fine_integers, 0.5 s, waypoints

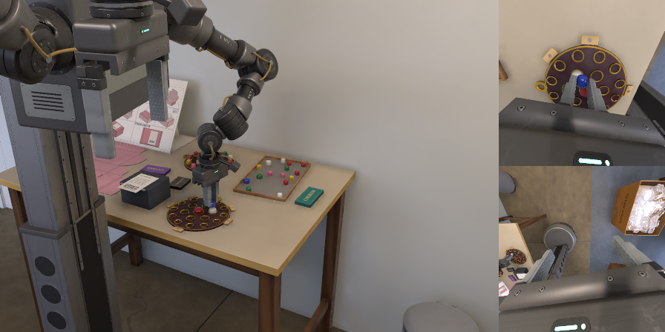R 413 -479 591, 0 0 -100, 0 -100 0, 110. L 191 286 56, 0 0 -100, -36 -93 0, 21. Base. Camera 687 -928 779, -27 87 -42, 96 30 0
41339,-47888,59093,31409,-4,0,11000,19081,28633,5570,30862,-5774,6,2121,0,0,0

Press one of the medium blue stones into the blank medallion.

41342,-47916,59099,31415,-10,8,11000,18037,25317,5041,30878,-5757,-39,0,1,0,-2
